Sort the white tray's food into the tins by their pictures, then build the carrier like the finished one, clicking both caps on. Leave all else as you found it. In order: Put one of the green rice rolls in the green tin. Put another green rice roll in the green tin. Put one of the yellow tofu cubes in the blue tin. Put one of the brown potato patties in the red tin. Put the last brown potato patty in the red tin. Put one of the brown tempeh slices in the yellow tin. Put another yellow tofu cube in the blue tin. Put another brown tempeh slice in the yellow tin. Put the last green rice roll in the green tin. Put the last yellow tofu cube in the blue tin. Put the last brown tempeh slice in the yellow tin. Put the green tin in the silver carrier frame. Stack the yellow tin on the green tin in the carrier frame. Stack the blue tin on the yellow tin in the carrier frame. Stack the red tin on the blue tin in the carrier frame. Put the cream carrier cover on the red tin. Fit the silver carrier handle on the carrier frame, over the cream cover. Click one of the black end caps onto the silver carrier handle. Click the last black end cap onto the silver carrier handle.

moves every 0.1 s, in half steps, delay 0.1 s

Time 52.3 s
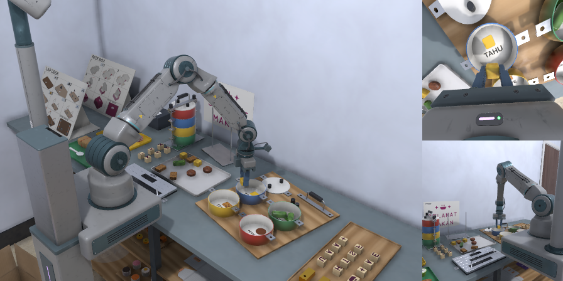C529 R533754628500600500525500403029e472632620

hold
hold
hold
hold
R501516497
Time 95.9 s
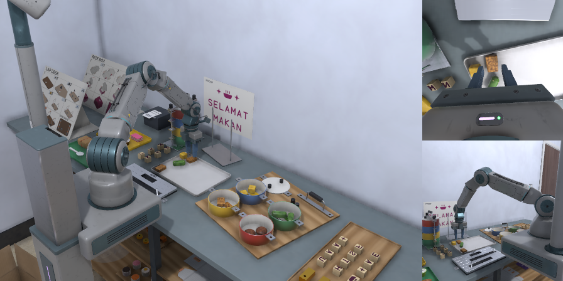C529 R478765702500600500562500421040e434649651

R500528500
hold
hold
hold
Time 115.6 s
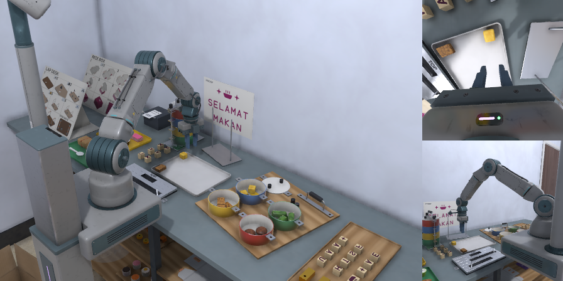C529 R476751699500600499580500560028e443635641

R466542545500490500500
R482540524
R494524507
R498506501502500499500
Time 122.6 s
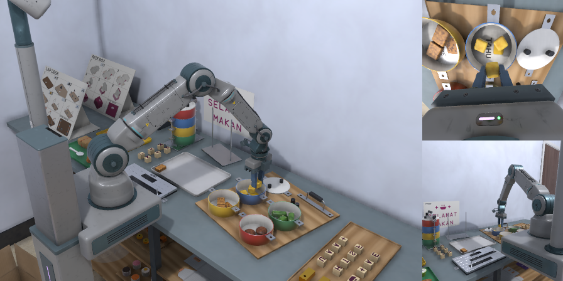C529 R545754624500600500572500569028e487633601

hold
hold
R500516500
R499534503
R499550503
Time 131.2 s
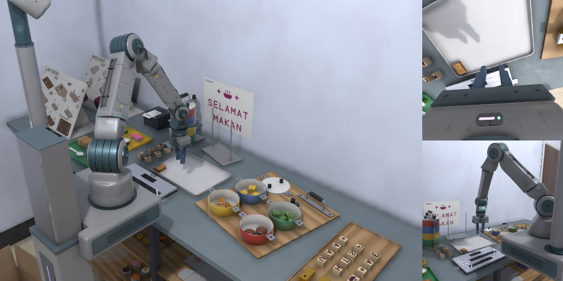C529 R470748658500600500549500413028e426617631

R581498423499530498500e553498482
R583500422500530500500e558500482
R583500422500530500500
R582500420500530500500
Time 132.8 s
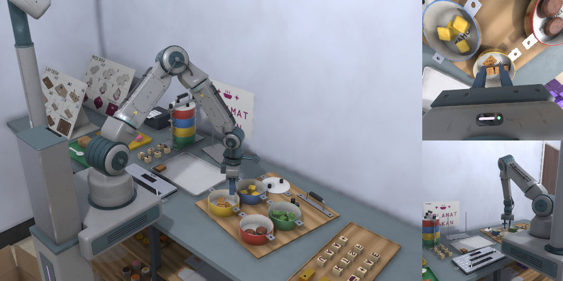C529 R520751609500600500492500400028e466623618

hold
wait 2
R483496517500498500512
R463492535500496500500
R445492552500488500500
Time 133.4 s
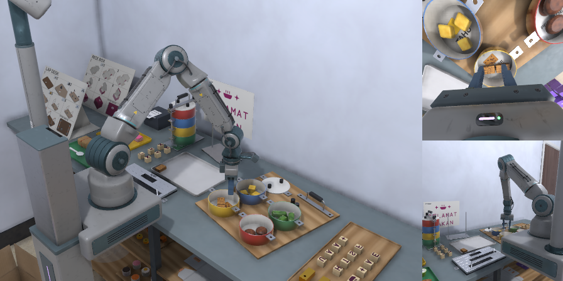C529 R517751611500600500493500400040e465623619

R434496562500482500500
R428500569500478500500
R426500572500474500500
R424500573500472500500
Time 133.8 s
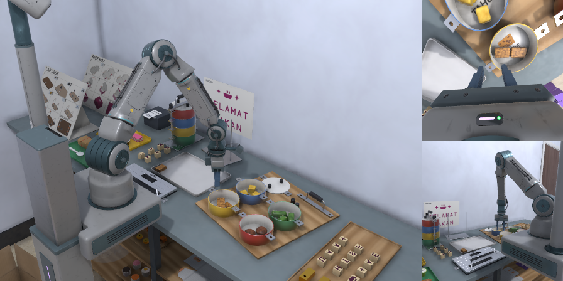C529 R503750625500600500507500400040e454619622

R423500571500472500500e439494526
R424500573500472500500e438498527
R424500573498474501500
R423500571500474500500
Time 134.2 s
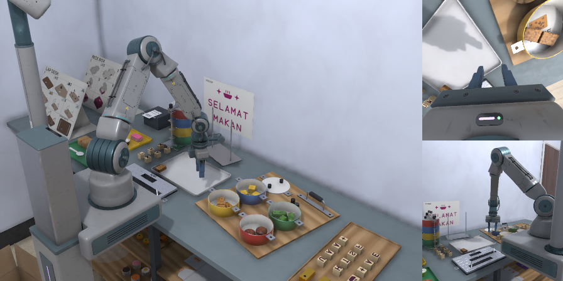C529 R486750641500600500528500404040e442618628

R425500570500472500500
R424500573500472500500
R424502573500472500500
R423504571501472502500
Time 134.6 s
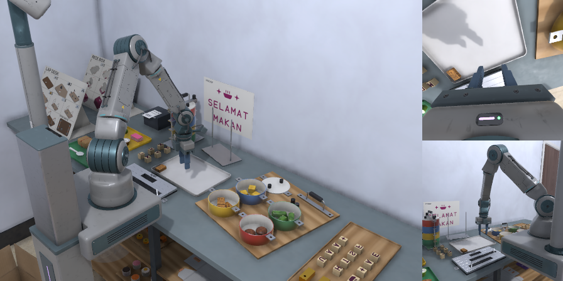C529 R470750657501600500547499412040e429618632

R425504570501472502500
R426508572500474500500
R427514571500474500500e447526525
R432526563500478500500
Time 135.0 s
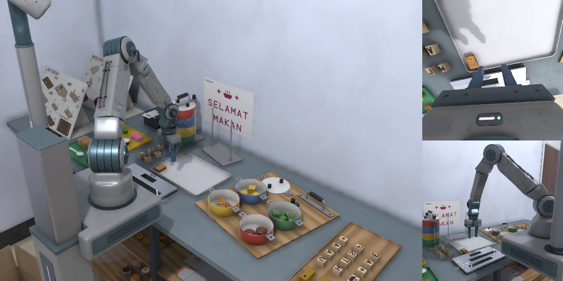C529 R454752672500600500564499423040e419621636

R443534553500482500500
R461536536
R481534520501496502500
R493522508
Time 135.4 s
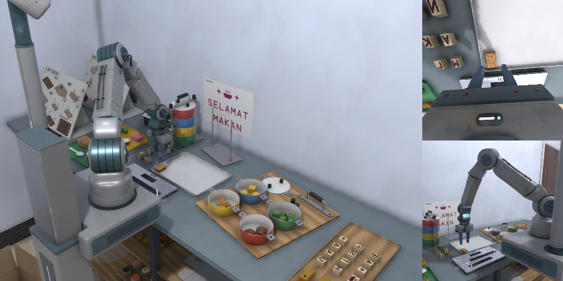C529 R443759682500600499572499430040e411628641

hold
R502500499502500499500
hold
hold
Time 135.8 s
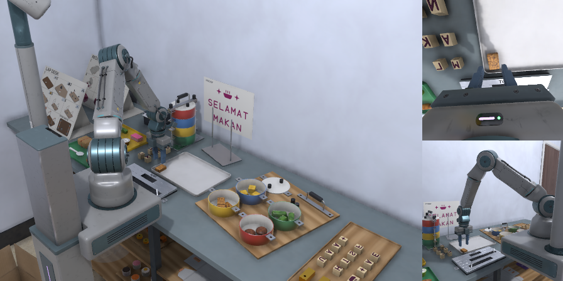C529 R442761683500600500572500431040e411630643

hold
hold
R502514499500494500500
R504528498500490500500
R506538499
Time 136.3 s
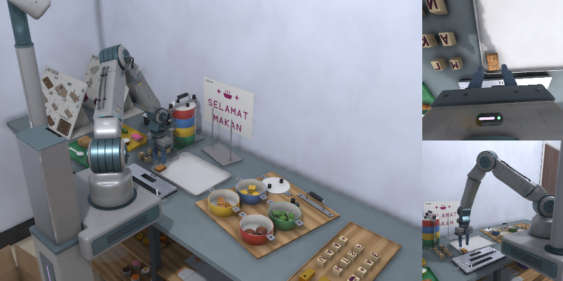C529 R443763682500600500574500433040e412631643

R504538498500498500500
R502524499
hold
hold
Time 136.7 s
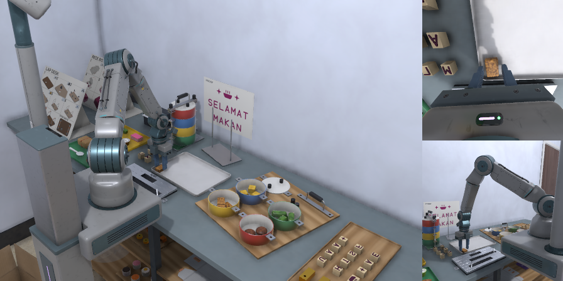C529 R443769683500600500576500434040e415635646

R500500500500500500491
R500500500
hold
hold
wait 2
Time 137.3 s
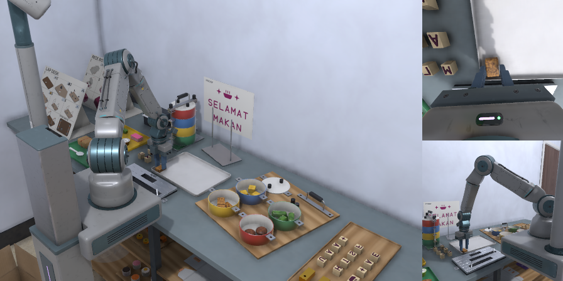C529 R443769683500600500576500434031e415635646

R500500500500500500497
hold
hold
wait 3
R500472500
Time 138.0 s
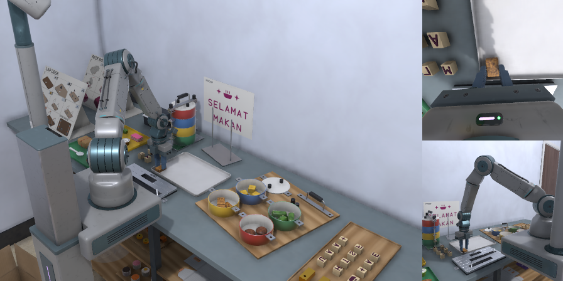C529 R443769683500600500576500434029e415635646

R503444496
R515424484500504500500
R533422467500512500500
R553436449500520500500e515448460
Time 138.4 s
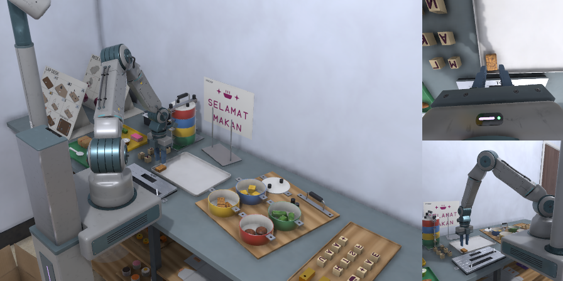C529 R445759681500600500575500434028e413628642

R570454432500526500500e528460465
R580474425500530500500e540470472
R584486424500532500500e547480478
R581492423498532501500
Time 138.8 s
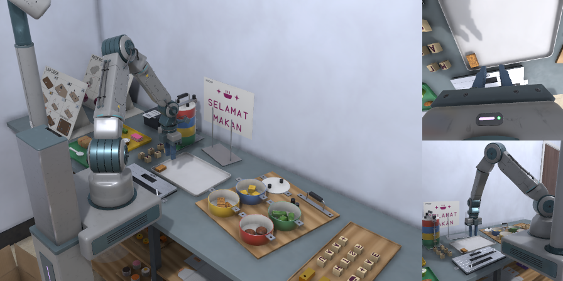C529 R458748668500600500561500421028e419618634

R580498421498530501500
R582500420500530500500
R583500422500530500500
R583500422500530500500
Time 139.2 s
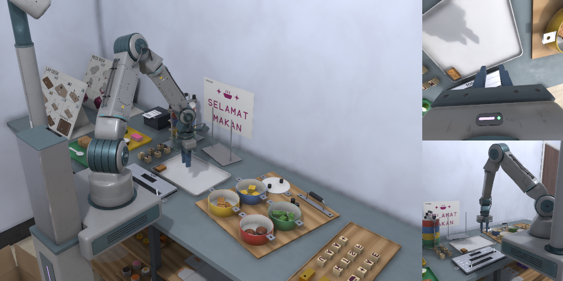C529 R476748651500600500541500409028e432616629

R581500423499530498500
R582500420499530498500e551508485
R582500420500530500500
R581500423500530500500
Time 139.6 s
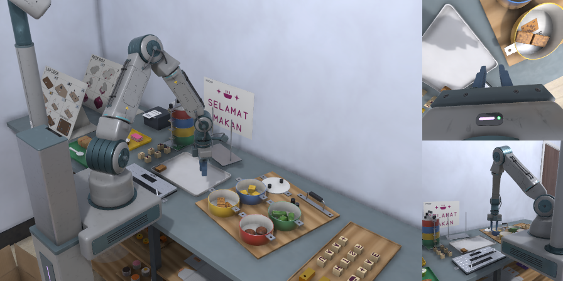C529 R494748634500600500520500402028e444616625

R581502423500530500500
R576506427500526500500
R570510432500522500500
R553516449
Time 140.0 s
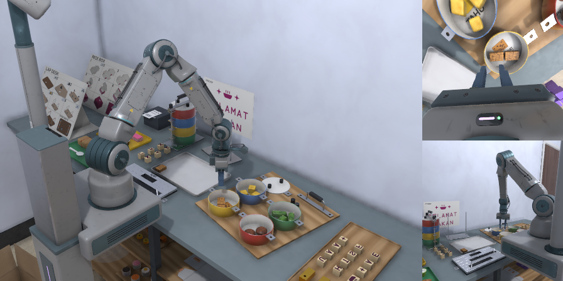C529 R511748617500600500498500400028e458619620

R535520466499506498500
R515514484
R505504496
hold
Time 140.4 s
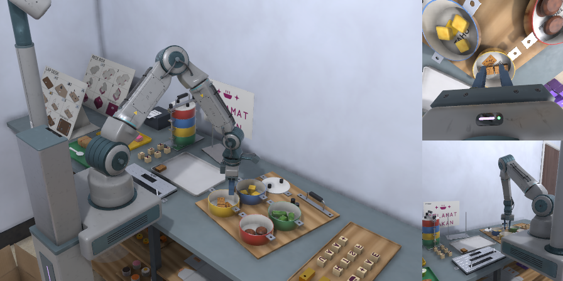C529 R519752609500600500491500400028e466623618

hold
hold
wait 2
R482496517500494500528e482496513
R463492535500488500500
